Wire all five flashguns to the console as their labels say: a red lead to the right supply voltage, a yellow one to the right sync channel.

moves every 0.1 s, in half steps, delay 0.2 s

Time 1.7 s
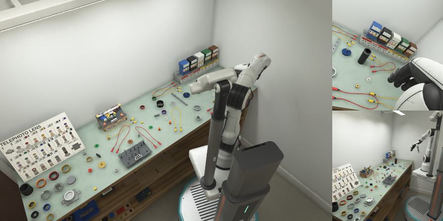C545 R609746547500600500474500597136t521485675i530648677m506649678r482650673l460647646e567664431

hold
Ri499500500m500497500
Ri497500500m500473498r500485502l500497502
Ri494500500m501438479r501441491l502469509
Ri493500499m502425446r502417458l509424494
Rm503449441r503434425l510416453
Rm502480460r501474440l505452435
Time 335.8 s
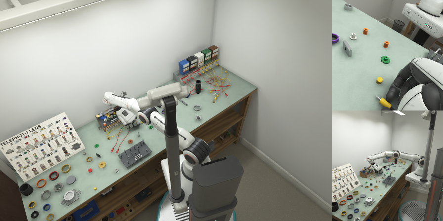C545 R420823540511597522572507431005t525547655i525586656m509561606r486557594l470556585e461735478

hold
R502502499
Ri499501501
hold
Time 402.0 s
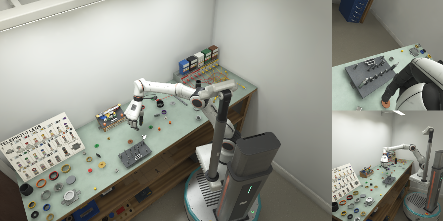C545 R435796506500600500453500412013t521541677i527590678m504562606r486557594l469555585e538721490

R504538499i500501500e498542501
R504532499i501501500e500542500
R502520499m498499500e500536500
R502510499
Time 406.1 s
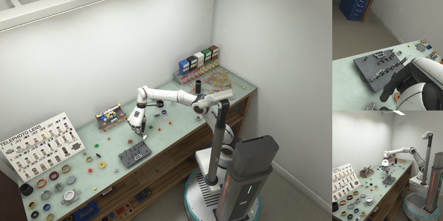C545 R438802504500600500452500412015t521541676i529596678m500560599r484557590l468557581e540730488

R502464499t500488500i500509500m499500504r500500503l501500502
R502484499t500485500i500513500r500501502
Rt500488500i500510500l501499501
Rm500501501l501499501
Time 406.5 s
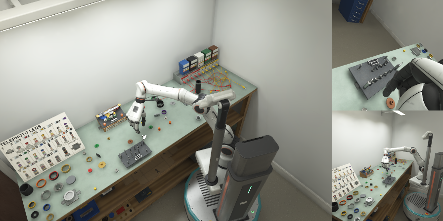C545 R438795504500600500452500412039t521525676i529610679m500560603r484557594l469557583e541730488

Rm500501501
Rm500501501
Ri499500500m500501501
R503500501t500504500i496501499m502501502
R503508501t500505500i496499499
R502516499t500505500i497496500
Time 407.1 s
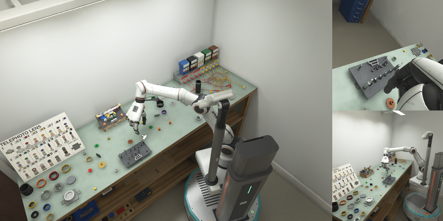C545 R438795504501600500452500412046t521520676i528613679m501561604r484557594l469556584e541730488

R502528499t500504500i499491500
R502534499t500504500i499490500
R502530499t500503500i499490500
R503522498t500503500i499491500
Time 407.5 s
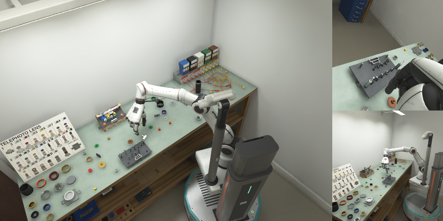C545 R438801504501600500452500412037t521527676i525610678m502561604r484557594l469556584e540730488

R503512501t500504500
R503502501i499497500
Rt500503500i499497500
hold
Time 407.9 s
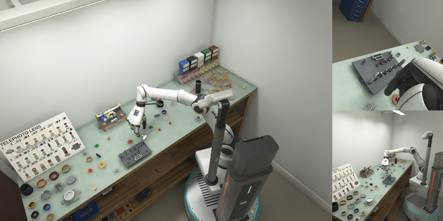C545 R438805504501600500452500412032t521530676i525608679m502560603r484557594l469556584e540730488

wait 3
Rm501502502
Rt501505499i499495499m501502501r500500499
Rt501516497i500484497m501502498r500501496l501500497
Rt500499501i498497500m500501502r499500500l501499501
Rt500494501i498499500r500500501
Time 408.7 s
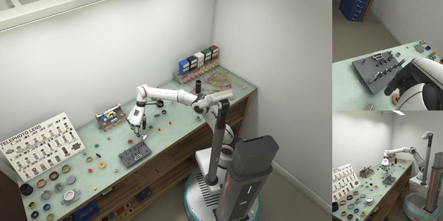C545 R438805504501600500452500412018t522542675i525602677m503561601r484557592l469556582e540730488

Rt500487502i499502501r499500502l501500502
R502480499t500487500i500505500m500501502
R502456499t500495500i499500500l501500500
R501446502t500493500i498504500m500501501
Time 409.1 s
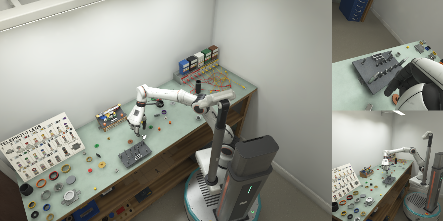C545 R438802504501600500452500412037t521526677i526609679m503560604r483557594l469556585e540730488

R499450503t500492500i499507500m500501501
R499470503
Ri499503500m500501501
hold
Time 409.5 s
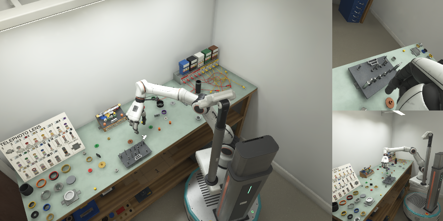C545 R438793505500600500452500412048t521519677i525616679m503561605r483557594l469556585e540730488

hold
Ri498499500m499501500
Rt500497500i498503500
Rt500488501i498513501m500500501
Rt500477501i498521500m502500501
Rt500474499i498520499
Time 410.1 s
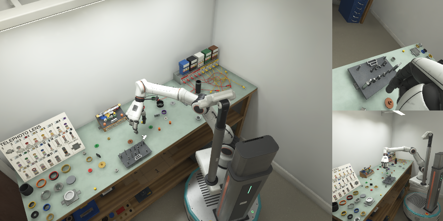C545 R437794505501600500452500412057t521513677i523623679m503561605r483557594l469556585e540730489

Rt500480497i499517496
hold
hold
Ri500501500m501500500
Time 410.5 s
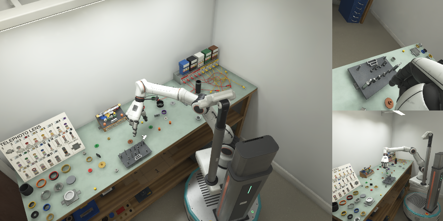C545 R437794505501600500452500412097t521486675i522648676m504561606r483557594l469556585e540730489

Rm502500500
hold
Rt500511501i499488502m502500500r501500500
Rt500517501
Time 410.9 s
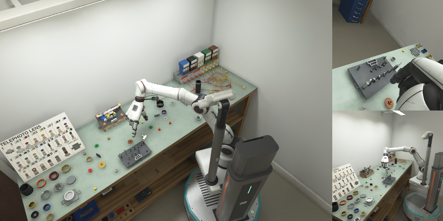C545 R437794505501600500452500412099t521484675i522649676m506561606r483557594l469556585e540730489

Rt500515501i500489501
Rt500513500i500490500
Rt500513500i500488500m501500500
Rt500513500i500489500
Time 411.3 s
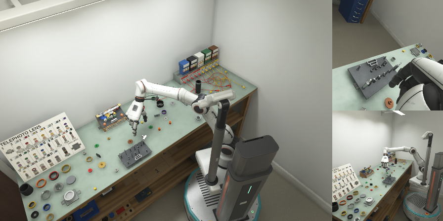C545 R437794505501600500452500412072t521504677i521632678m508561606r485557594l469555585e540730489

Rt500512500i500488500
Rt500510496i500488499
Rt500509490i500488492
Rt501509483i501488483
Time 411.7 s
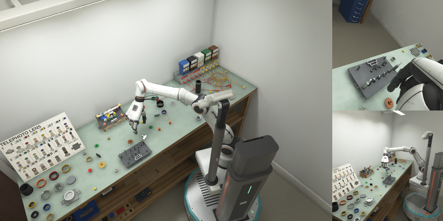C545 R437794505501600500452500412050t521518676i521618678m509561606r485557594l469555585e540730489

Rt500505489i502489481
Rt501504491i502490488
Rt502508494i502490496
Rt502512495i501494499
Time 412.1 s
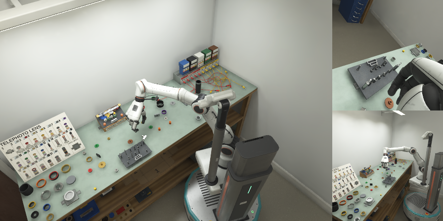C545 R437794505501600500452500412029t522530660i523599657m509561606r485557594l469555585e540730489

Ri501495500
Ri500497500
Rt500502500
hold
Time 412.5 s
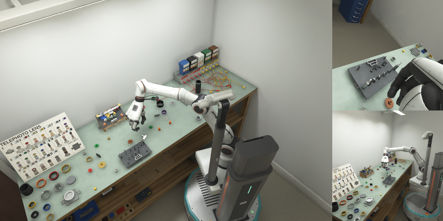C545 R437794505501600500452500412014t524541655i525592657m509561605r485557594l469555585e540730489

Rt500498499i500498499
Rt500503498i501493497m500501497r499500497l501500498
Rt501500500i500498500m500501500r499500499l501500500
Rt501505499i501496499m500500498r500501498l501500498
R502508499t500500501i499503501m500500502r500500501l501500501
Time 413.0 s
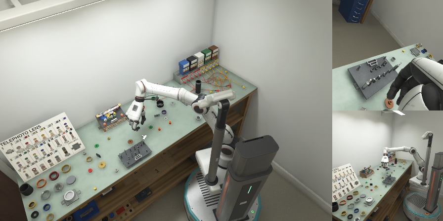C545 R437794505501600500452500412011t524543654i525588656m509562604r484557593l469555584e540730489

R502526499
R502546499r499500501
R502558499
R498560501
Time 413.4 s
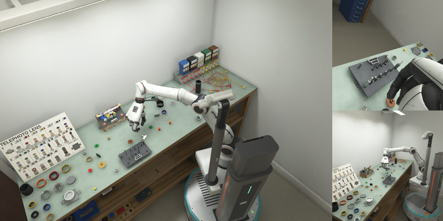C545 R437801505501600500452500412011t524543655i525591656m509562605r484557594l469555584e540730489

R492556505
R490540507
R495520503
R500506500
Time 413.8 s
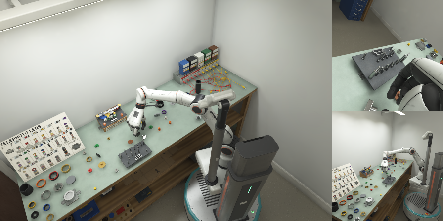C545 R436812506501600500452500412012t524543655i525591656m509562605r484557594l469555584e537733490

hold
hold
hold
R508516497
R513532494
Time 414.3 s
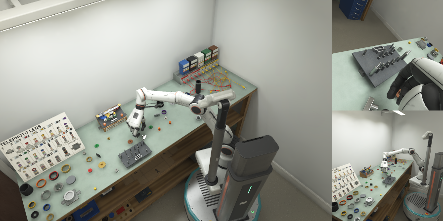C545 R435813506501600500452500412012t524543655i525591656m509562605r484557594l469555584e537733490

R513536494
R508528495
R507524496
R503518498
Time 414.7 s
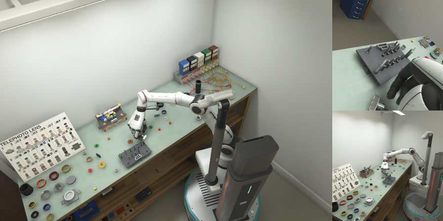C545 R437819505501600500452500412012t524543655i525591656m509562605r484557594l469555584e537732490

R502510499
hold
hold
hold
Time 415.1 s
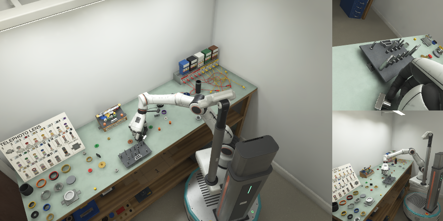C545 R437823505501600500452500412012t524543655i525591656m509562605r484557594l469555584e537733490

R503498501
R503500501
hold
R502502499
Rt500506500i501495500
hold
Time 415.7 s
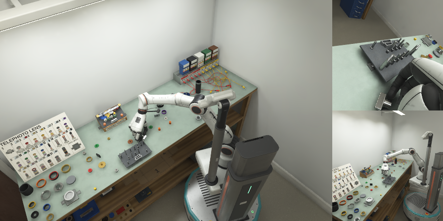C545 R438823505501600500452500412012t524543655i525591656m509562605r484557594l469555584e537733490

Ri500495500
Rt500502500i500495500r501500500
Ri500495500
R502500499t500502500i501495500
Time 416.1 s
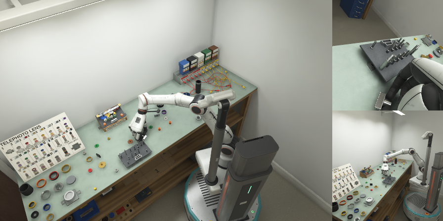C545 R437823505501600500452500412003t524549655i525586656m509562605r484557594l469555584e537733490

Rt500500499i500499499r500500499
Rt500502498i500498498m500500496r500501496l501501497
Rt501504497i501497498r501500496l501501496
R503500501m500500495r501500496l502501496
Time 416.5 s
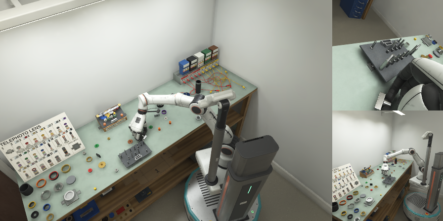C545 R437824505501600500452500412002t524549654i526583656m509562604r485557593l469556583e537733490

Rt501504499i501496499m500500495r501500496l501501497
Ri500496499m500500496r500500496l501501497
R502500499m500500496r500501496l500501497
Rt500505499i500496499m500500496r500501496l500501497
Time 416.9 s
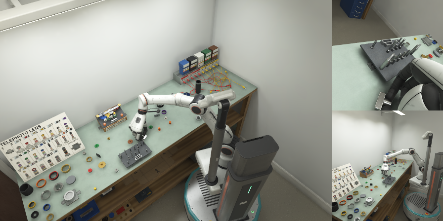C545 R438824505501600500452500412001t525550654i526583656m509562598r486557588l470557579e537733490

Rm500500496r500501496l500501497
Rm500500496r500501496l500501497
hold
Rt501505498m500501497r499502498l500501498
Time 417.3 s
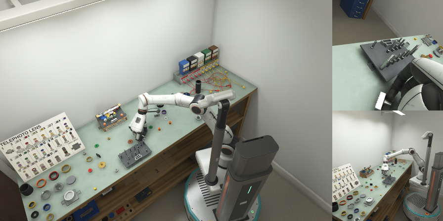C545 R438824505501600500452500412001t524550655i526582656m509562592r486558582l469559574e537733490

hold
hold
R502498499m500501500r500502499
R502494499
